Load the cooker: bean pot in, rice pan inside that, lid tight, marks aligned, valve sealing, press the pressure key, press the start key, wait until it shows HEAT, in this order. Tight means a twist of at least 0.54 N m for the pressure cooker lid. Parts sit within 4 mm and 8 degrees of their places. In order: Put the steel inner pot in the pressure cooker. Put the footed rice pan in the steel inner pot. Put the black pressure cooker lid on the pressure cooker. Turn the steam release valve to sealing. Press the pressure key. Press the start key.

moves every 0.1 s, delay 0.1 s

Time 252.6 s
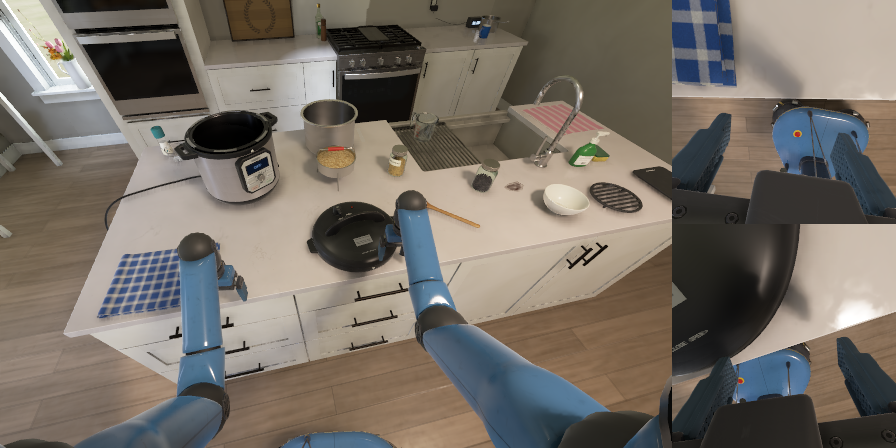C549 R549687381500600500600500503094e550637301 L421687346500600500600500503094e437651271 E498548

hold
R496496501500500501500 L500497503501500500500
R491490502500500502460 L499494507503499500460
R482479504501500503460 L499488516507499500460
R471469508502500504460 L498481525512498499460
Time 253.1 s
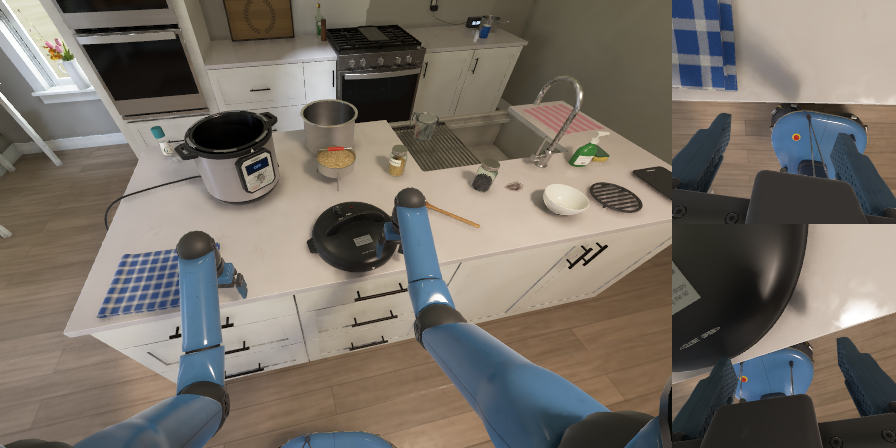C549 R546684381498600500600502503094e550636302 L421685348500600503600500504094e437651272 E498548

R462464513504500506500 L497476532515497499460
R457465516506501506467 L496472537516496499473
R454469520510502506500 L496469540516496498500
R453472525514502507500 L496468541517496498500
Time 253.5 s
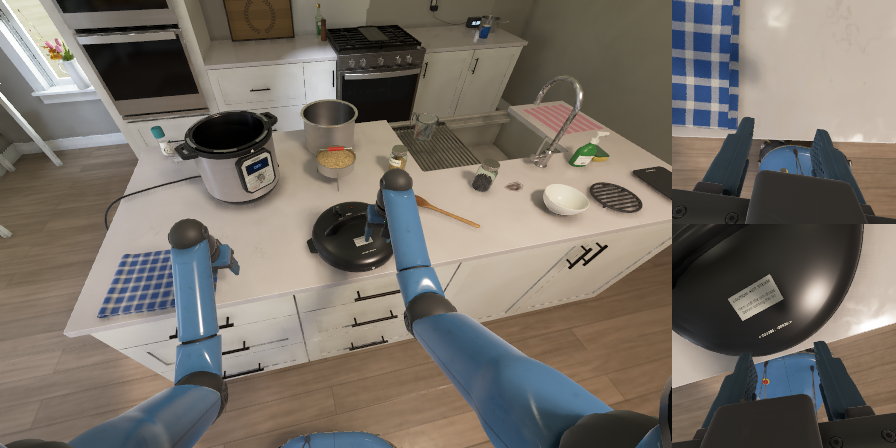C549 R529669388490599508600509502054e545632306 L420674363501597525600497508054e436649276 E498548

R452475528516502507500 L496468541517496497500
R452475530518503507500 L496466540517496497500
R453475531520503508500 L496465540516496496500
R453474531521502509500 L496465539516495495500
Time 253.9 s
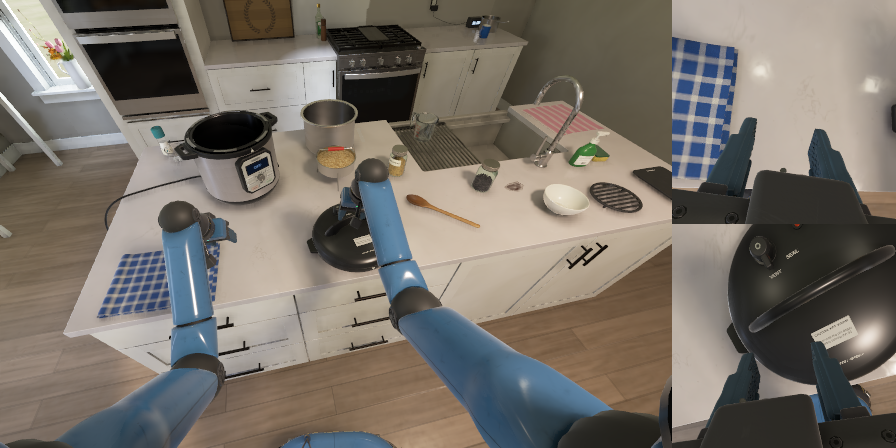C549 R508658401481593533598519502050e537629308 L418660381503587548599489513050e433646283 E498548

R454471530522502509500 L496465539516495495500
R456468529521501508500 L497464539516495494500
R458464526520500508500 L497463538516496493500
R462462523518499507500 L497463536515496493500
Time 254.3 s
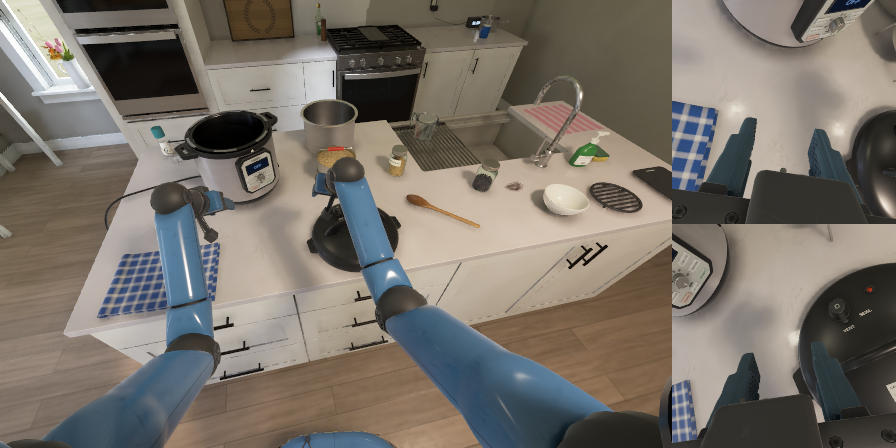C549 R488644414472575560595529508050e530628307 L417644399506573568596477516050e431641291 E498548

R470468518514498506500 L498469529512496494500
R481477512509498504500 L499479519509497495500
R491488506505499502500 L500488510505499497500
R497494502 L500495503502500499500
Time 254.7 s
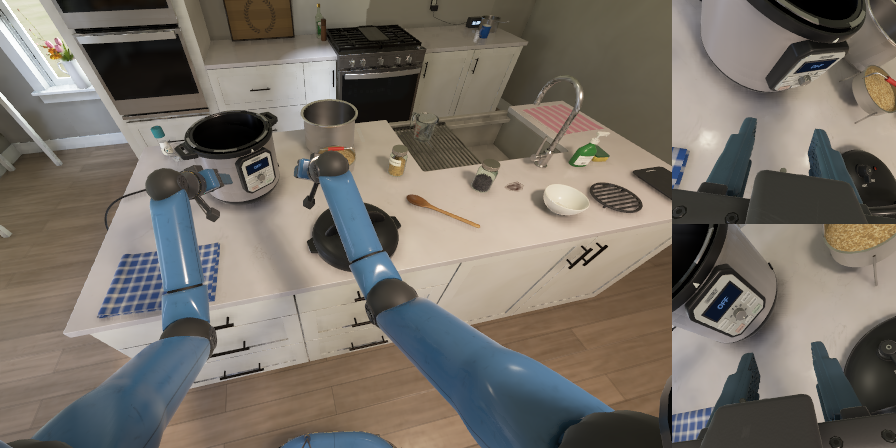C549 R476633421465562571593534516050e526624309 L416633410509561579593466516050e429636296 E498548

hold
hold
hold
B500501500
B500503499
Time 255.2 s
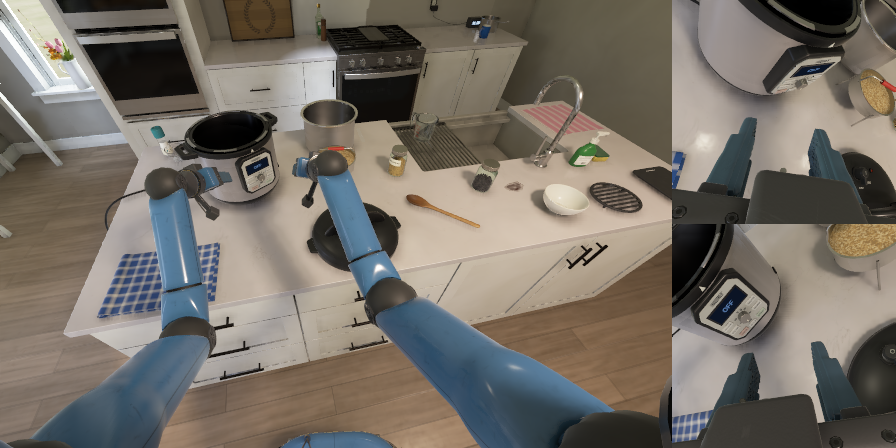C549 R476632421465561572593534516050e525624309 L416632410509560579593466516050e429636297 E498548

B499506498
B499509497
B499511496
B498514495
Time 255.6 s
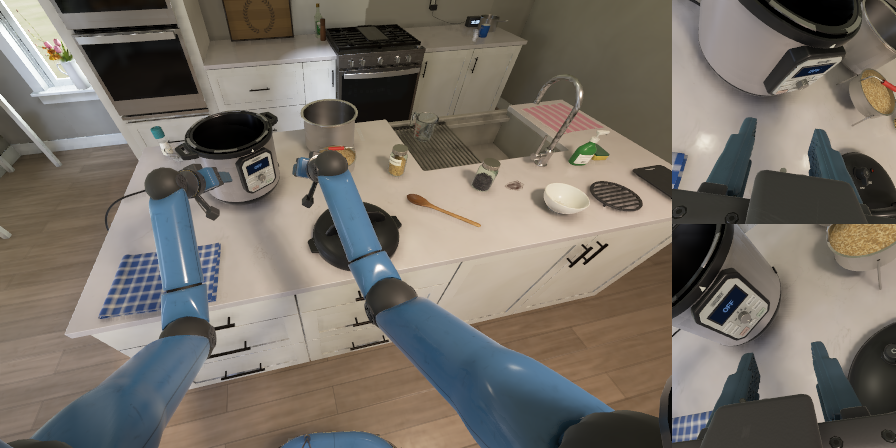C549 R476632421465561572592535516050e524624309 L416632410509560579593466516050e428636297 E498548

B497517494
B498520492
B498523492
B497526491
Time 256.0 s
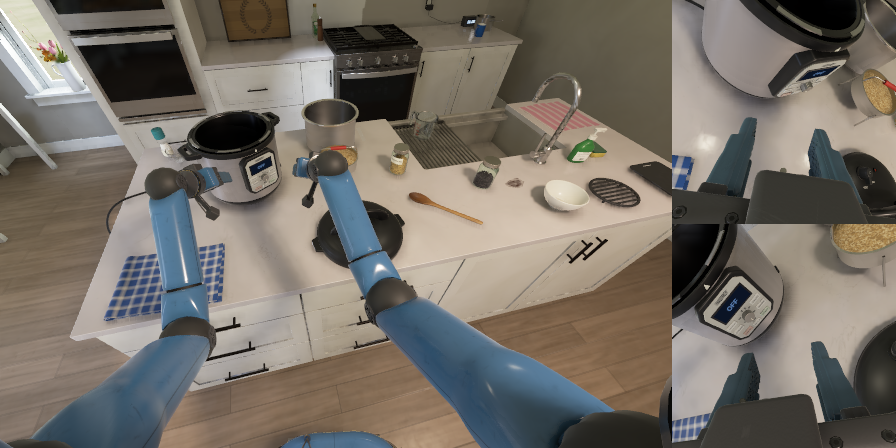C549 R476632421465561572593534516050e525624309 L416632410509560579593466516050e428636297 E498548

B497528490
R499499499 B497530489
B496533488
B496535487
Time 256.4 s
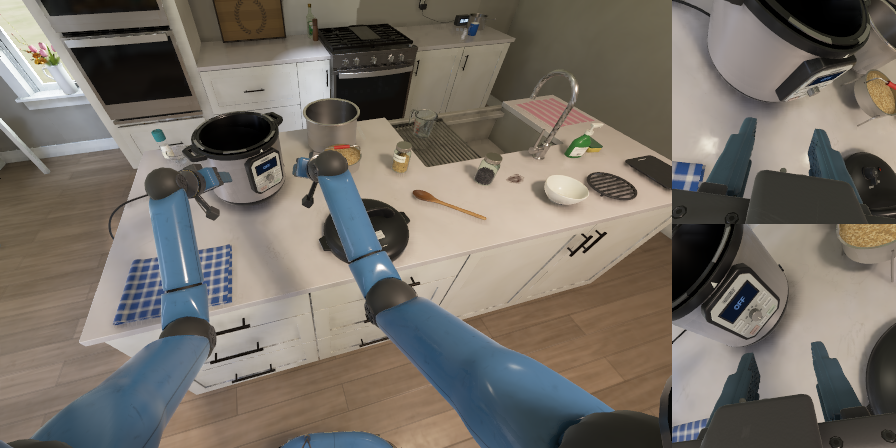C549 R476632421465561572593534516050e525624309 L416632410509560579593466516050e429636297 E498548

B496537487
B495540486
B495543485
B495544484
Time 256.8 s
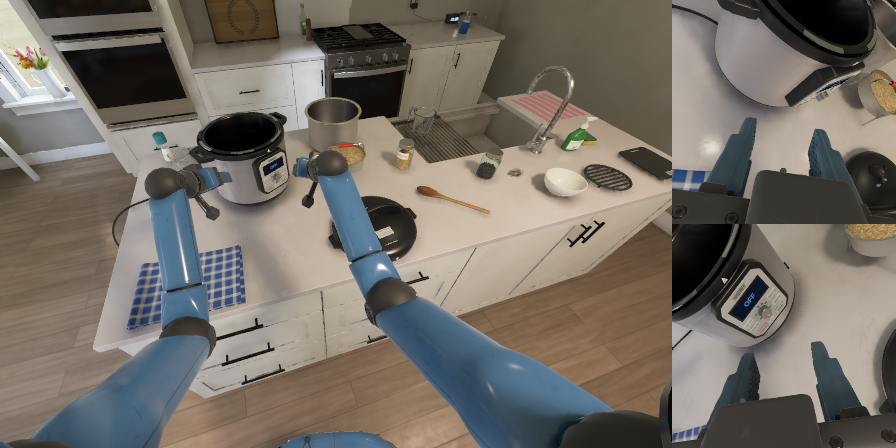C549 R476632421465561572592535516050e525624309 L416632410509560579593466516050e428636297 E498548

B495546484
B495548483
B495550482
B495551481
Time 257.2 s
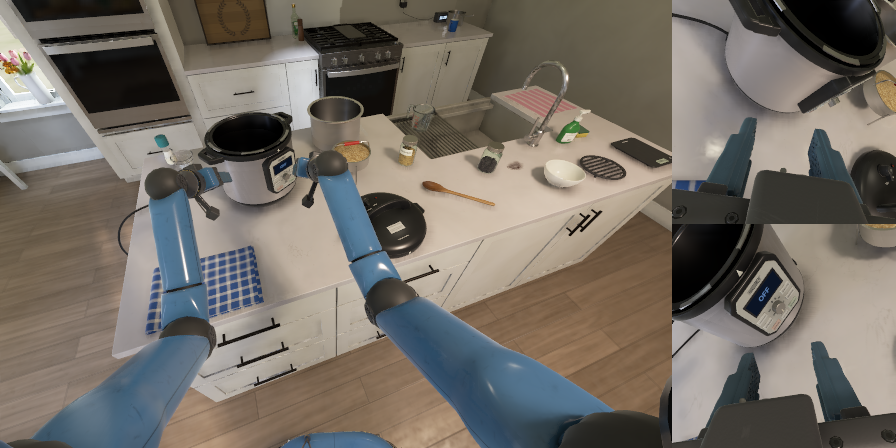C549 R476632421465561572593534516050e525624309 L416632410509560579593466516050e429636297 E498548

B495552481
B494554481
B494556481
B494556480
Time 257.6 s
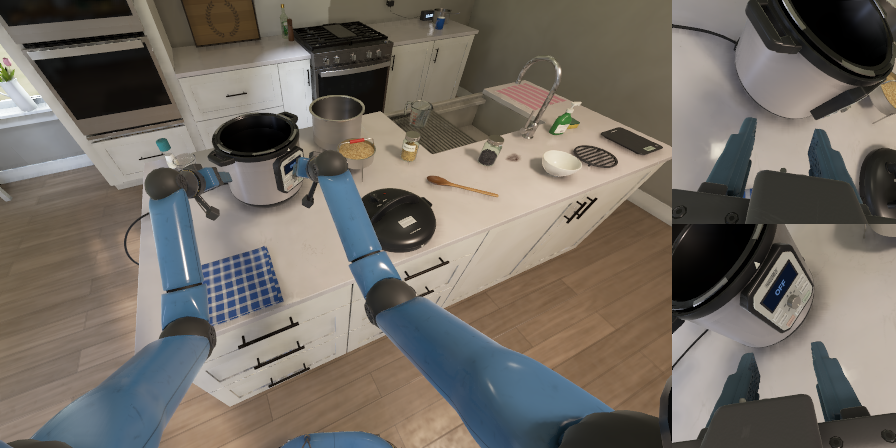C549 R476632421465561572593534516050e525624309 L416632410509560579593466516050e428636297 E498548

B494557479
B494559479
B494559479
B494559479
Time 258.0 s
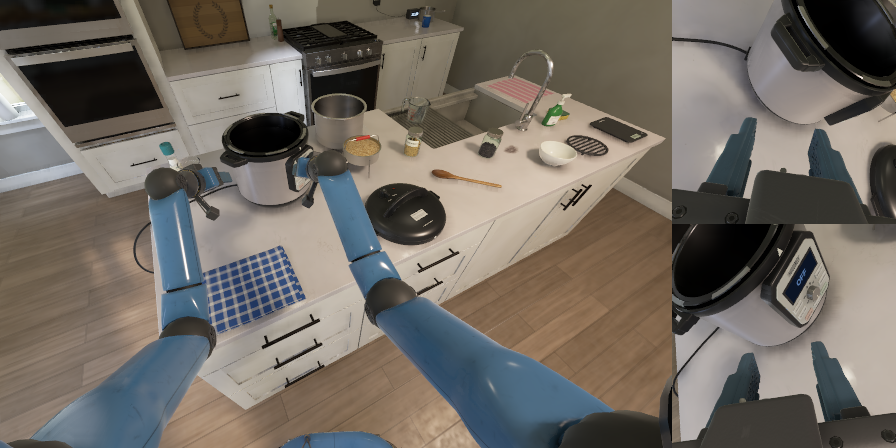C549 R476632421465561572593534516050e525624309 L416632410509560579593466516050e428636297 E498548

B493560478
B493561478
B494561478
B494561479
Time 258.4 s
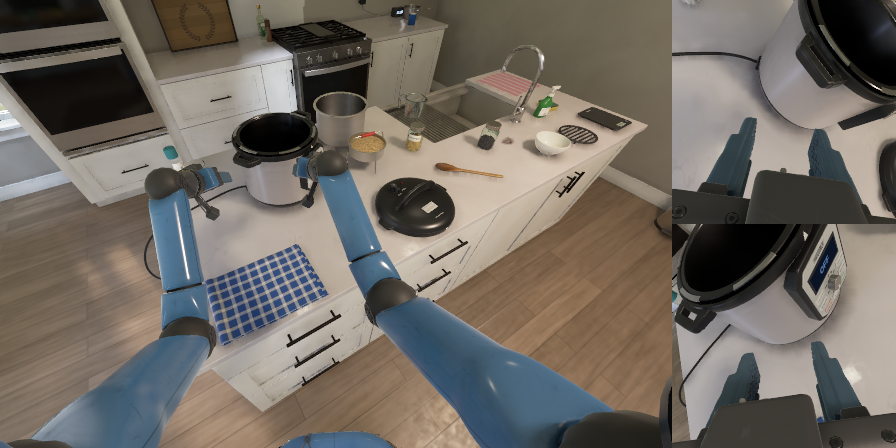C549 R476632421465561572593534516050e525624309 L416632410509560579593466516050e429636297 E498548

B494560479
B494560478
B494560478
B493560479
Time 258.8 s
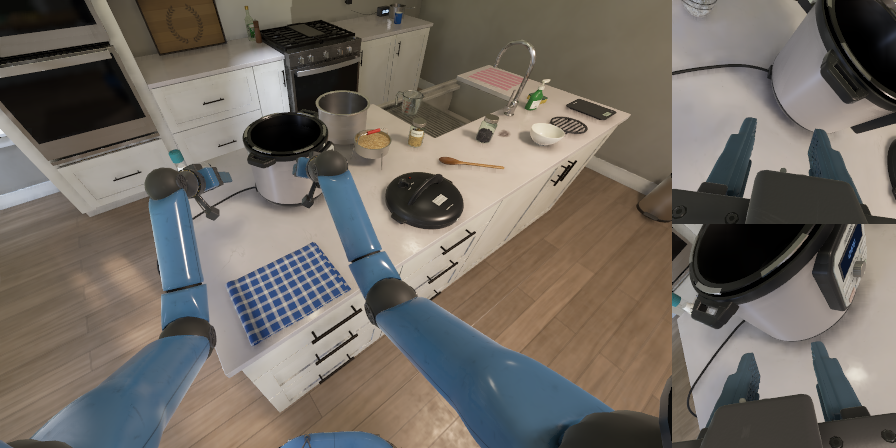C549 R476632421465561572593534516050e525624309 L416632410509560579593466516050e429636297 E498548

B494558479
B494558479
B494557480
B494556480
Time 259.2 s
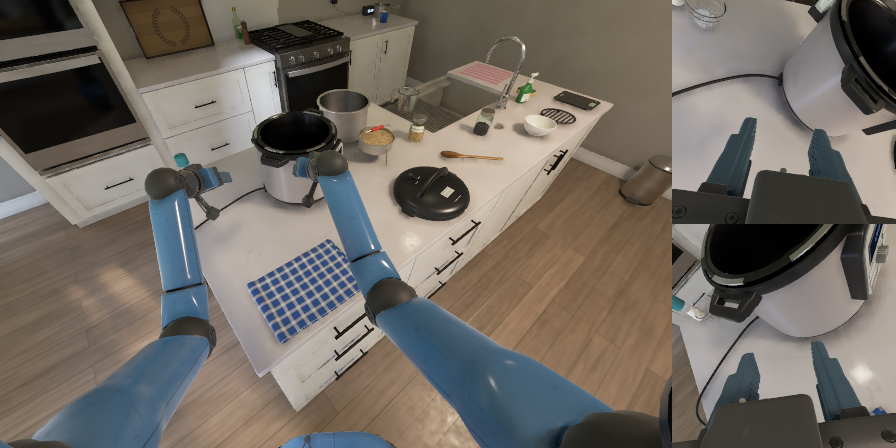C549 R476632421465561572593534516050e525624310 L416632411509560579593466516050e429636297 E498548

B494555480
B494554481
B495552482
B495550482
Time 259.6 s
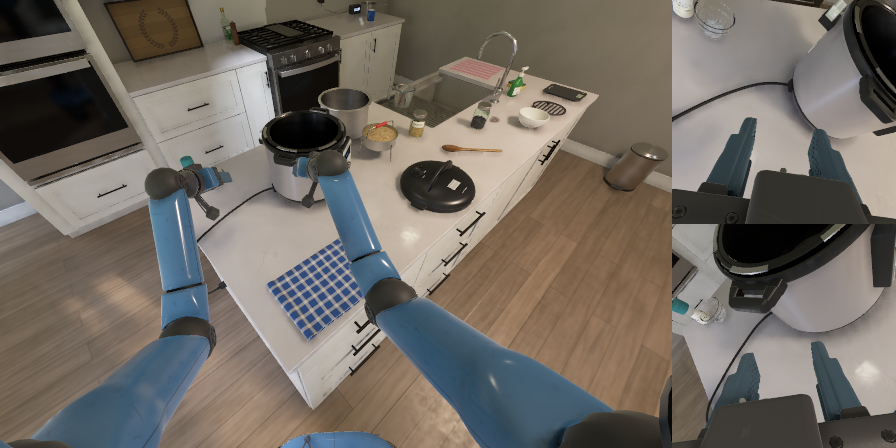C549 R476632421465561572593534516050e525624309 L416632410509560579593466516050e429636297 E498548

B495549482
B495547483
B495545484
B495544485
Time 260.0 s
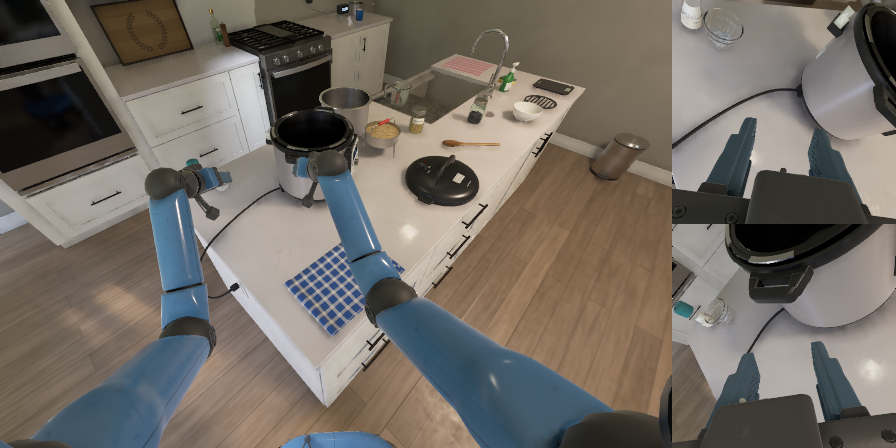C549 R476632421465561572593534516050e525624309 L416632410509560579593466516050e429636297 E498548

B495542485
B496539486
B496536487
B496534488
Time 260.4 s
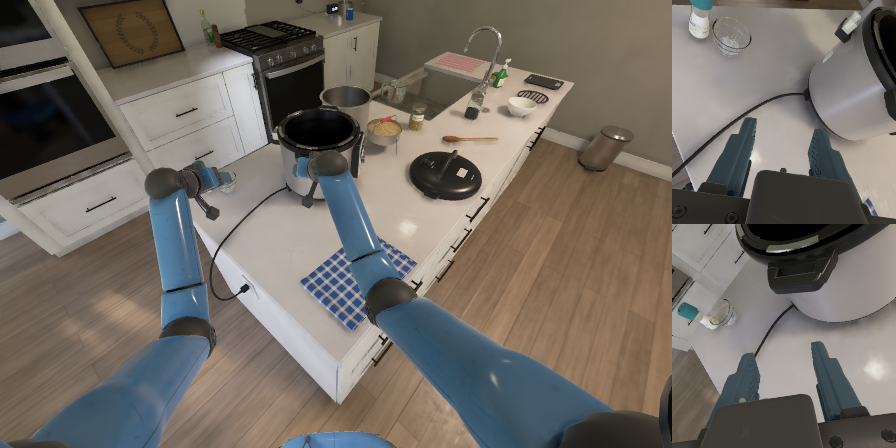C549 R476632421465561572593534516050e526624309 L416632410509560579593466516050e429636297 E498548

B496532488
B497530489
B497527490
B497524492
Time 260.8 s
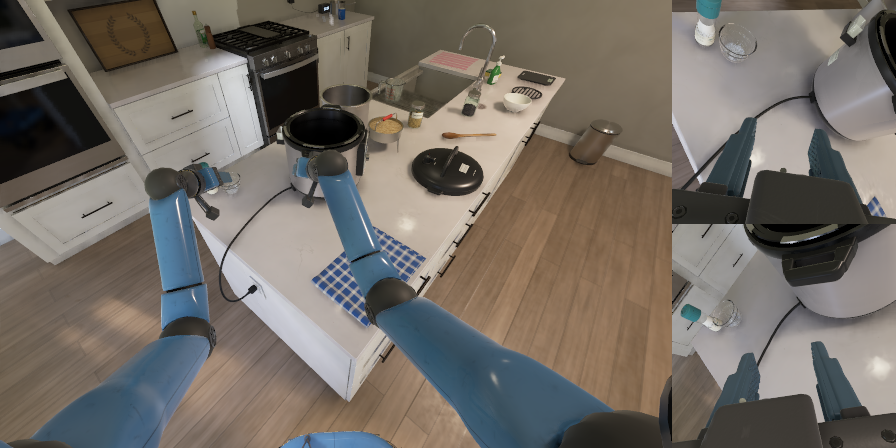C549 R476632421465561572593534516050e525624309 L416632410509560579593466516050e429636297 E498548

B497521493
B498519493
B498516494
B499513495
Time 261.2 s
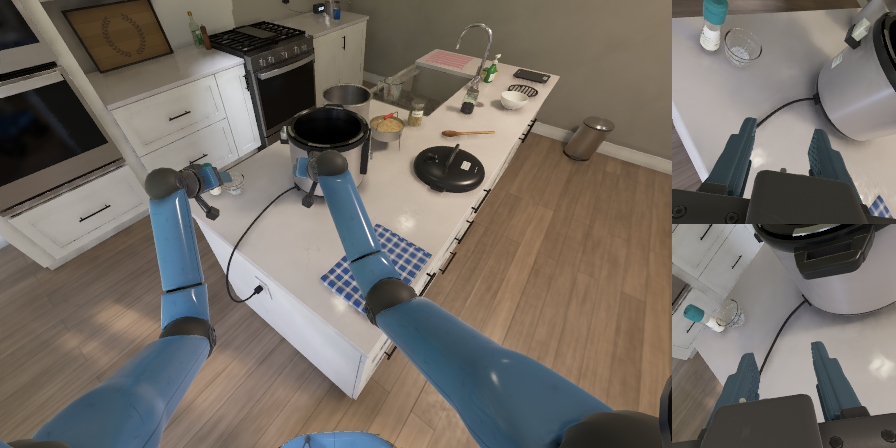C549 R476632421465561572593534516050e525624309 L416632410509560579593466516050e429636297 E498548

B499510496
B499508497
hold
B500502500
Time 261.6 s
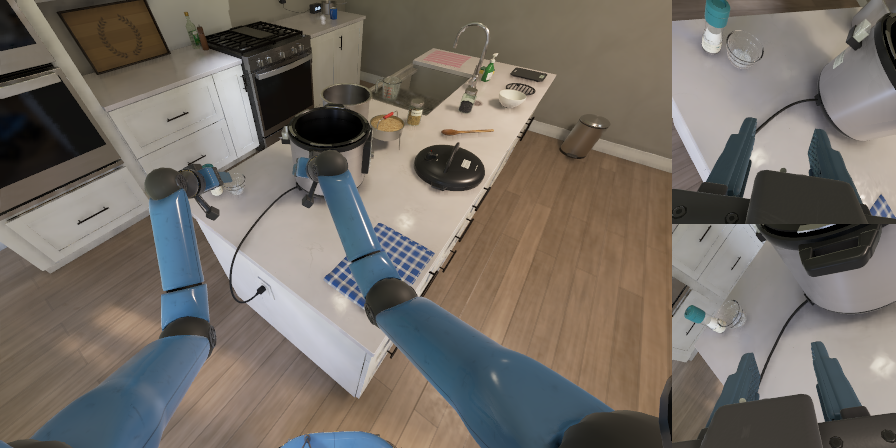C549 R476632421465561572593534516050e525624309 L416632410509560579593466516050e429636297 E498548

B501503500
B502506499
B504509499
B506513499
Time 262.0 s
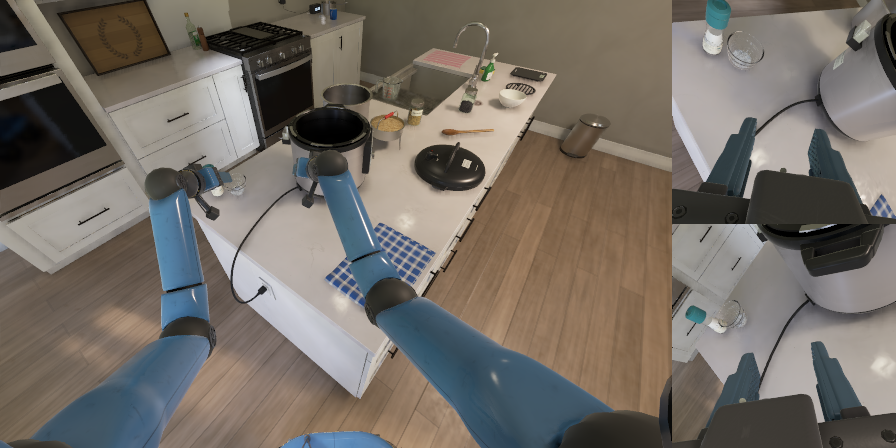C549 R476632421465560572592535516050e524624309 L416632410509560579593466516050e428636297 E498548

B508517498
B510521497
B511524497
B512528497
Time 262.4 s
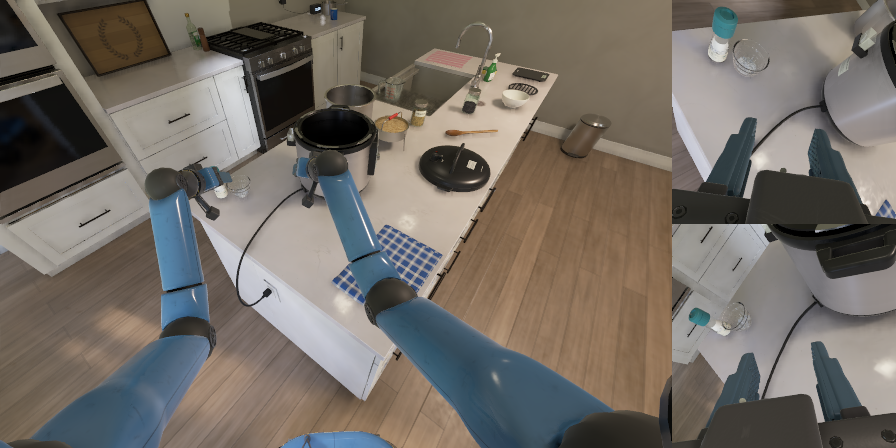C549 R476632421465560572593534516050e525624309 L416632410509560579593466516050e429636297 E498548

B514531497
B516535496
B518538496
B519541495
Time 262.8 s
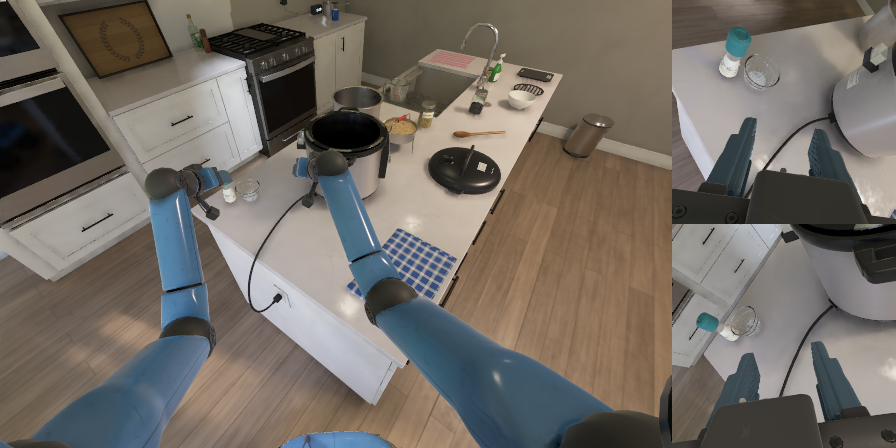C549 R476632421465560572592535516050e524624310 L416632411509560579593466516050e428636297 E498548

B520544495
B521547495
B523550495
B524552494
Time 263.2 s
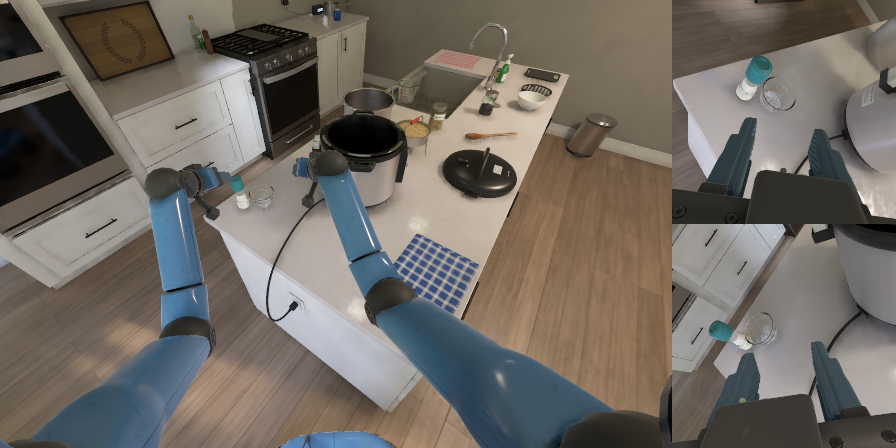C549 R476632421465561572593534516050e525624309 L416632410509560579593466516050e428636297 E498548

B525555494
B526557494
B527559493
B528561493
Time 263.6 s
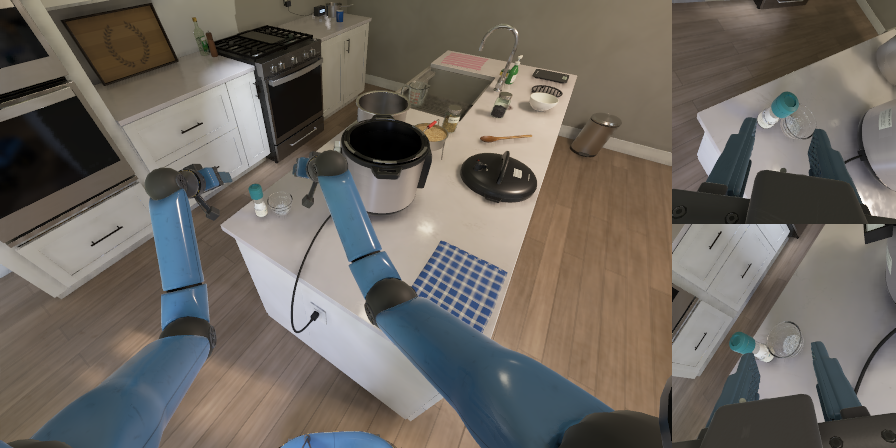C549 R476632421465561572593534516050e525624309 L416632410509560579593466516050e428636297 E498548

B529563493
B529563493
B530565493
B531566493
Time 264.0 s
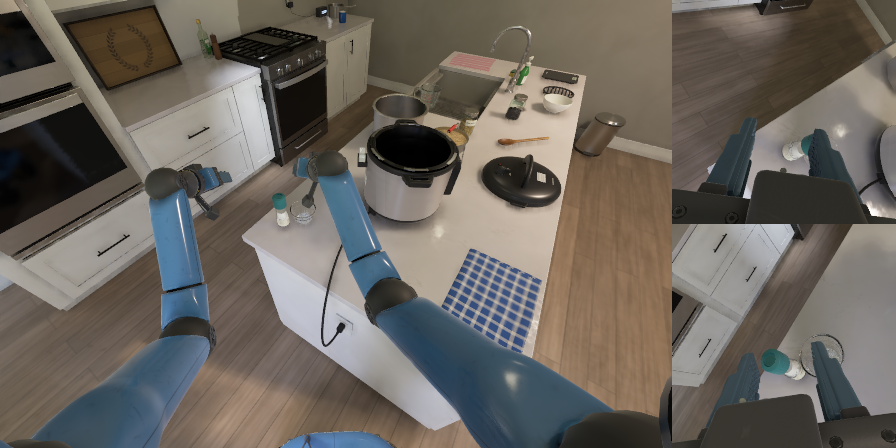C549 R476632421465561572593534516050e525624309 L416632410509560579593466516050e429636297 E498548

B531567492
B531568492
B531568492
B531568493
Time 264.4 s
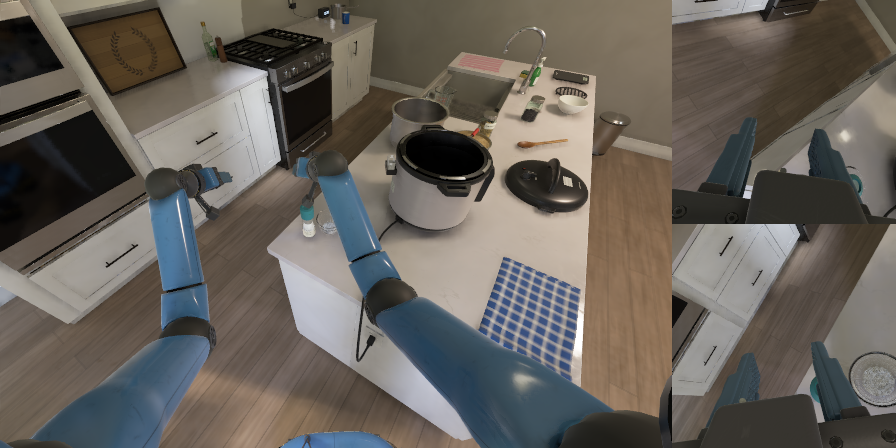C549 R476632421465561572593534516050e525624309 L416632410509560579593466516050e429636297 E498548

B531568493
B531568492
B531567492
B531566493
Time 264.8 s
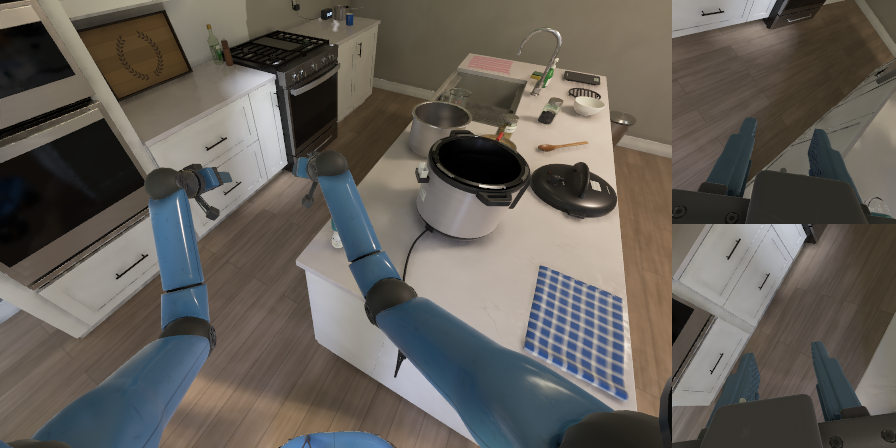C549 R476632421465561572593534516050e525624309 L416632410509560579593466516050e429636297 E498548

B531566493
B530565493
B529563493
B528561493
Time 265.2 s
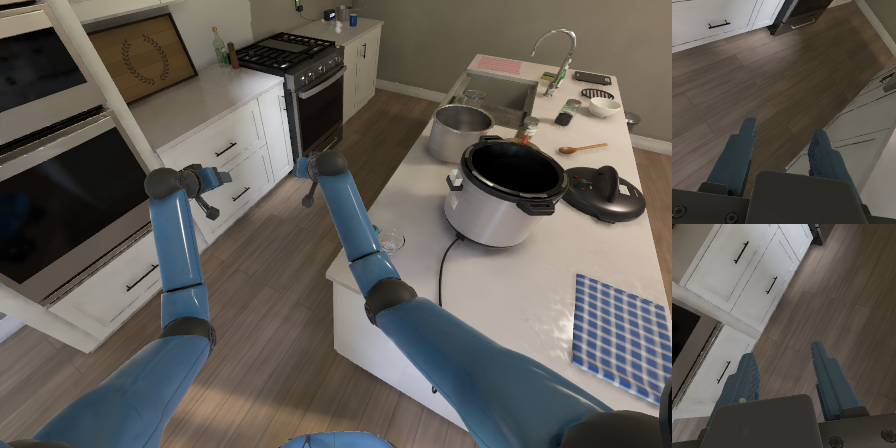C549 R476632421465561572593534516050e525624309 L416632410509560579593466516050e429636297 E498548

B527560493
B526558493
B526556494
B525553494
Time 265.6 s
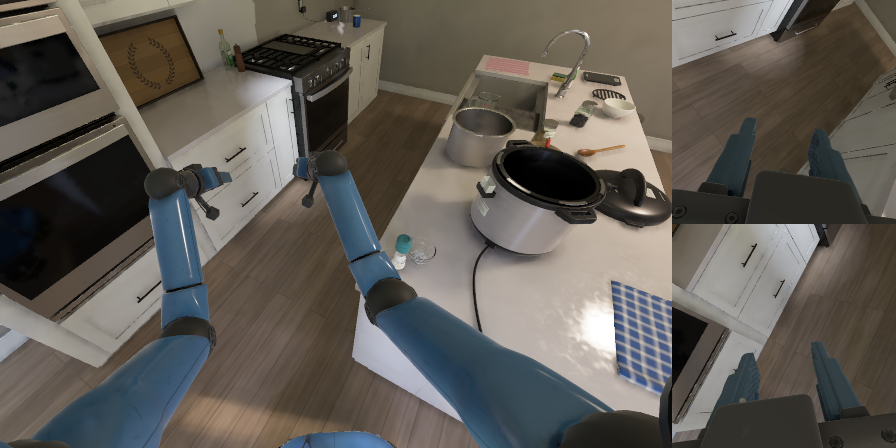C549 R476632421465561572593534516050e525624309 L416632410509560579593466516050e429636297 E498548

B524551494
B522549495
B521546495
B519542495
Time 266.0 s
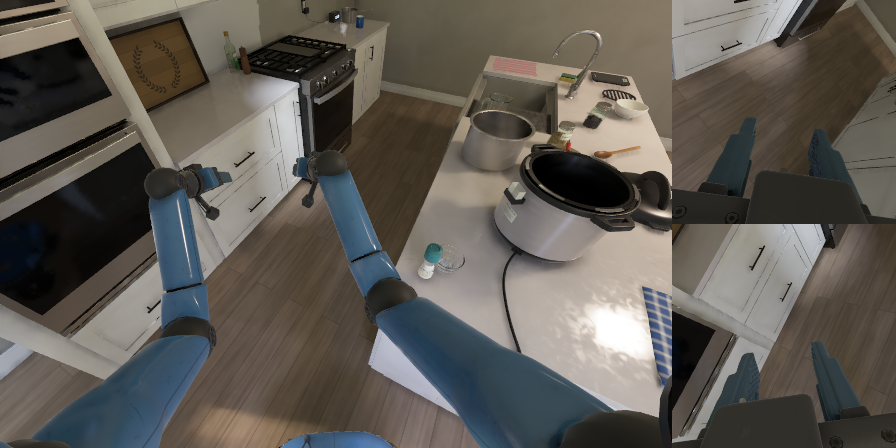C549 R476632421465561571593534516050e525624309 L416632410509560579593466516050e429636296 E498548

B518539496
B516536496
B515533496
B514530497
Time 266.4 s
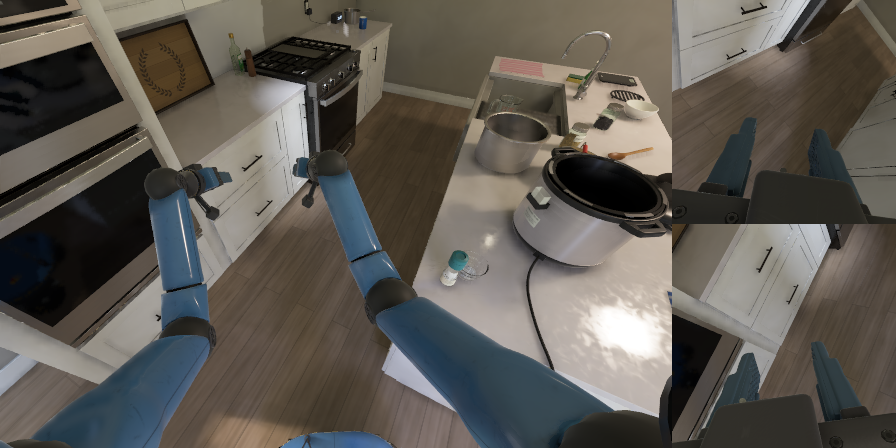C549 R476632421465561572593534516050e526624309 L416632410509560579593466516050e429636297 E498548

B512526497
B510522497
B508519498
B507515499
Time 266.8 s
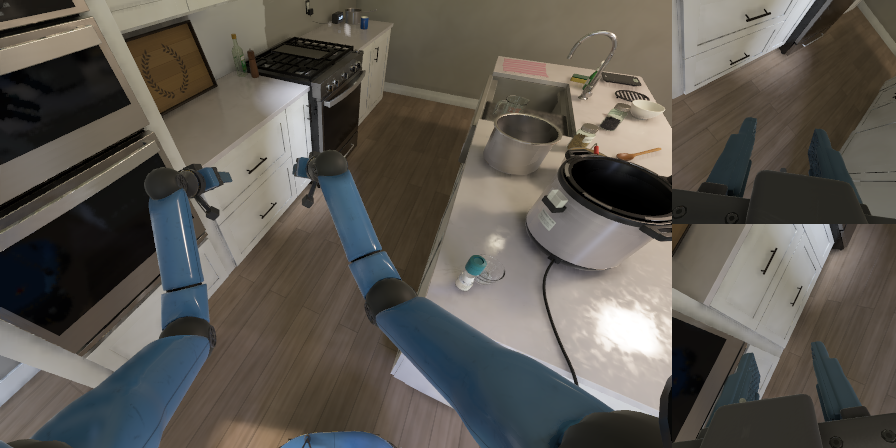C549 R476632421465561571593534516050e526624309 L416632410509560579593466516050e430636296 E498548

B505511499
B503507499
B501504499
hold
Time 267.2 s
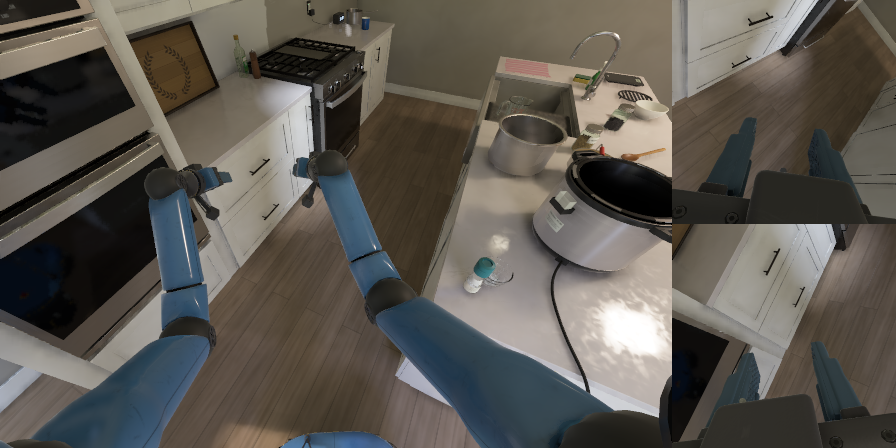C549 R476632421465561572593534516050e526624309 L416632410509560579593466516050e429636297 E498548

B502501499
B503502497
B504504496
B505505495
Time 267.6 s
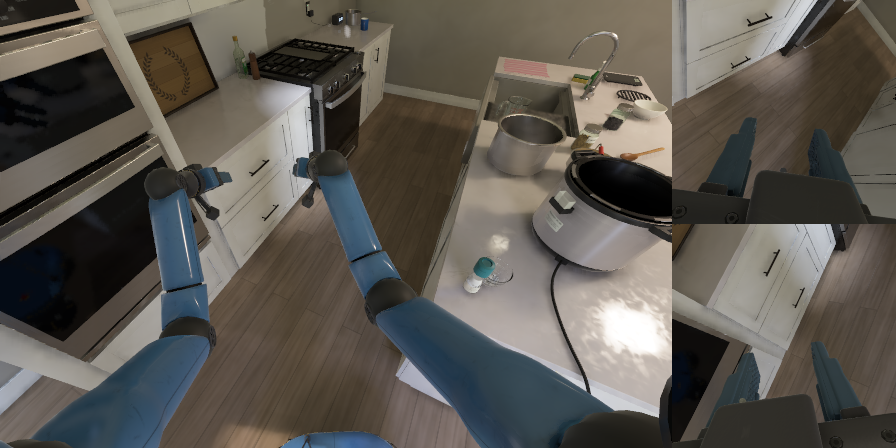C549 R476632421465560572593534516050e525624310 L416632411509560579593466516050e428636297 E498548

B507506493
B508508491
B509509490
B510510489
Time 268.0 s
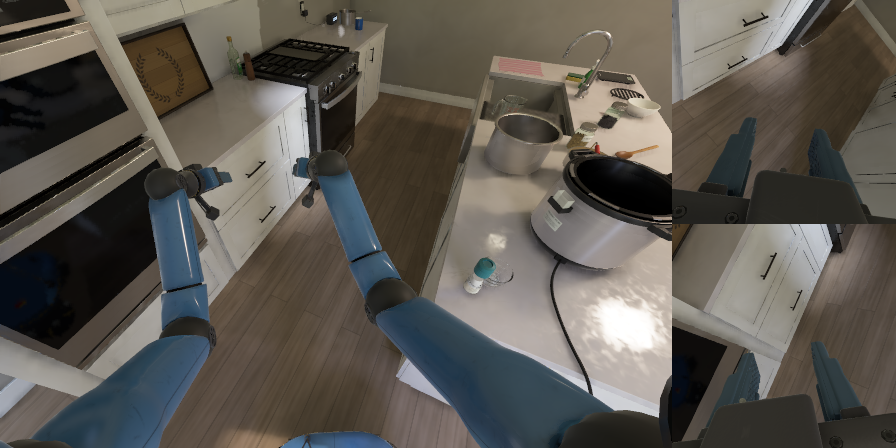C549 R476632421465561572593534516050e525624309 L416632410509560579593466516050e429636297 E498548

B512511488
B513512487
B514513485
B515514484
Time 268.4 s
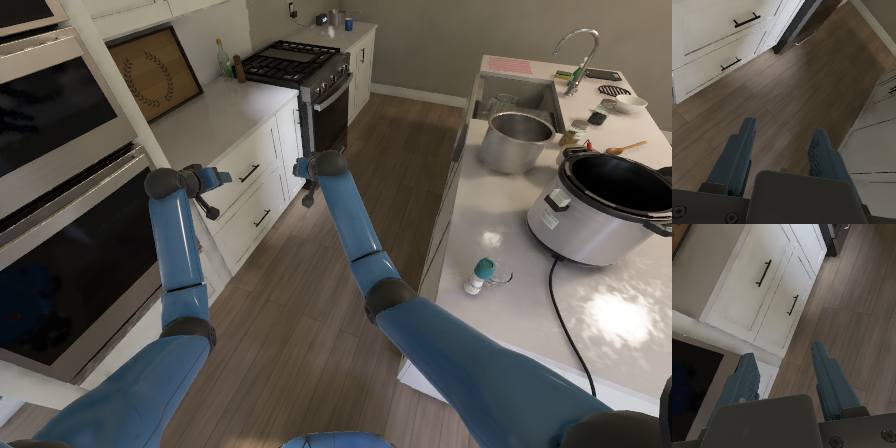C549 R476632421465560572593534516050e525624310 L416632410509560579593466516050e429636297 E498548

B517515483
B518516482
B518517480
B519518479
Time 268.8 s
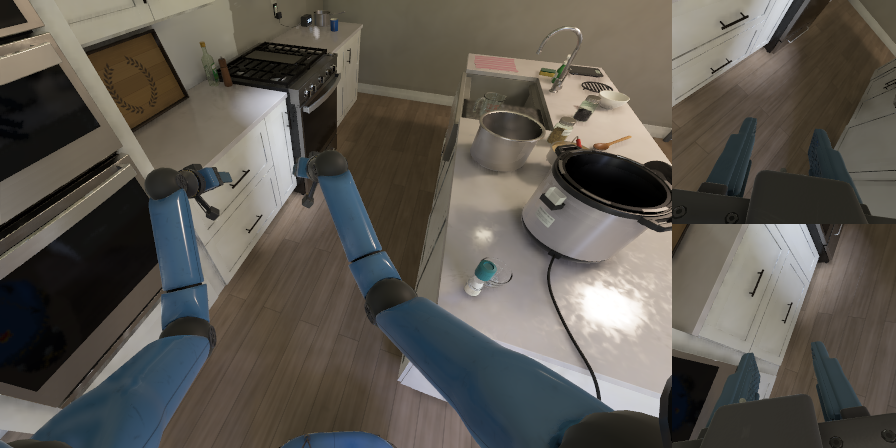C549 R476632421465561572593534516050e525624309 L416632410509560579593466516050e429636297 E498548

B521519478
B522521477
B523521476
B524522475
